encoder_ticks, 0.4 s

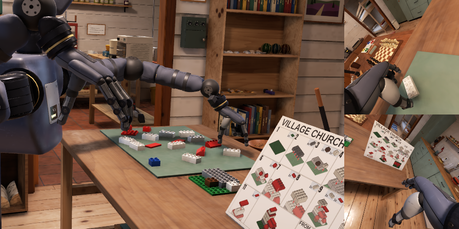R joints 101 105 -56 112 -81 95 -170, 331 -500 1109, 0 0 -100, 100 0 0, 96, tips 15 -12 123, 21 106 124, 4 106 125, -13 107 122, -28 104 102. L joints 95 50 -108 63 96 -42 5, 700 399 860, 0 0 -100, -99 14 0, 58, tips 15 3 124, 15 -97 126, 7 -44 74, -10 -40 66, -21 -39 60. Torso joints 595. Base. Camera 485 -1348 1295, -1 98 -19, 100 2 5
3198,3242,1408,3326,1130,3134,111,96,15,-12,123,21,106,124,4,106,125,-13,107,122,-28,104,102,3132,2622,823,2765,3142,1565,2106,58,15,3,124,15,-97,126,7,-44,74,-10,-40,66,-21,-39,60,595,0,0,2048

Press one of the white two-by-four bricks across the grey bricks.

3198,3241,1408,3326,1129,3134,111,96,15,-12,123,21,106,124,4,106,125,-13,107,122,-28,104,102,3125,2619,825,2761,3144,1566,2099,59,14,3,124,15,-97,126,7,-44,75,-10,-40,65,-21,-39,59,595,0,0,2048
